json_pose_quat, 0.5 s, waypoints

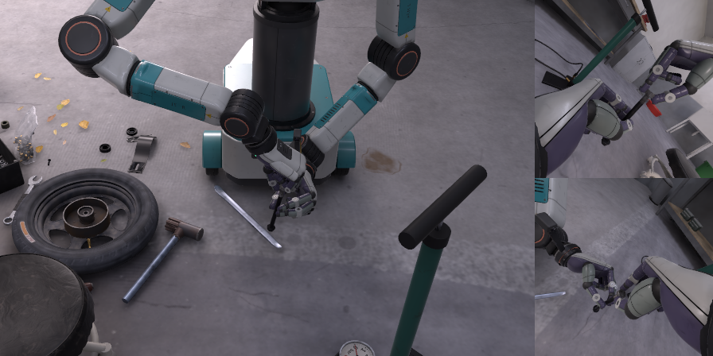R 448 -29 333, -8 -10 -99, 10 99 -11, 0, tips 15 37 121, 15 64 123, 7 32 72, -8 28 66, -17 31 57. L 442 -32 267, 64 -76 -2, -76 -64 -1, 6, tips 15 -37 123, 23 -59 122, 6 -56 123, -8 -29 64, -17 -31 56. Camera 1444 -141 1216, -76 6 -65, 5 100 4
{"right": {"position": [0.448, -0.029, 0.333], "rotation": [0.037, -0.050, -0.997, 0.053], "gripper": 0.000, "thumb": [0.015, 0.037, 0.121], "index": [0.015, 0.064, 0.123], "middle": [0.007, 0.032, 0.072], "ring": [-0.008, 0.028, 0.066], "little": [-0.017, 0.031, 0.057]}, "left": {"position": [0.442, -0.032, 0.267], "rotation": [0.292, 0.647, -0.304, 0.636], "gripper": 0.006, "thumb": [0.015, -0.037, 0.123], "index": [0.023, -0.059, 0.122], "middle": [0.006, -0.056, 0.123], "ring": [-0.008, -0.029, 0.064], "little": [-0.017, -0.031, 0.056]}}

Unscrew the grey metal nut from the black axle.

{"right": {"position": [0.449, -0.030, 0.334], "rotation": [0.057, 0.433, -0.899, 0.026], "thumb": [0.015, 0.044, 0.119], "index": [0.016, 0.059, 0.121], "middle": [0.007, 0.032, 0.071], "ring": [-0.009, 0.029, 0.063], "little": [-0.016, 0.031, 0.057]}, "left": {"gripper": 0.000, "thumb": [0.016, -0.047, 0.119], "index": [0.022, -0.056, 0.122], "middle": [0.006, -0.050, 0.120], "ring": [-0.008, -0.029, 0.063], "little": [-0.016, -0.031, 0.058]}}
